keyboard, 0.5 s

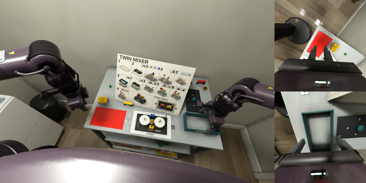R 368 620 232, 0 100 0, 14 0 99, 110. L -248 497 256, 0 100 0, -32 0 95, 24. Base. Head 9 56. Camera 688, 0 83 56, 100 0 0

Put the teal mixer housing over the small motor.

R> d5 f17 s2
